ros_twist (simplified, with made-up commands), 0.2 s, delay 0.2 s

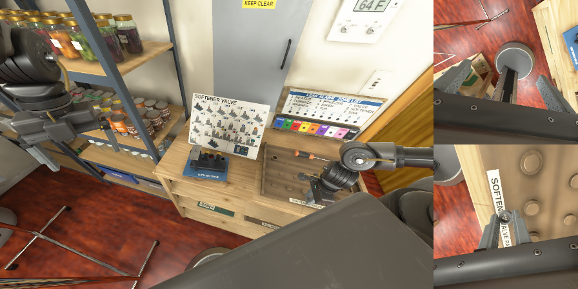R 218 -492 883, 0 0 -100, 86 -52 0, 22. L 436 196 1232, -10 11 -99, 25 -96 -13, 110. Head -20 48. Camera 125 -27 1511, 63 -23 -74, -34 -94 0

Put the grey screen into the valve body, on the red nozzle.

right_twist: {linear: {x: 0.185, y: -0.046, z: 0.069}, angular: {x: 0.00, y: 0.00, z: 0.00}}
right_gripper: {position: 0.016}
left_twist: {linear: {x: 0.000, y: 0.000, z: 0.000}, angular: {x: 0.00, y: 0.00, z: 0.00}}
left_gripper: {position: 0.110}
head: {pan: 0.00, tilt: 0.00}
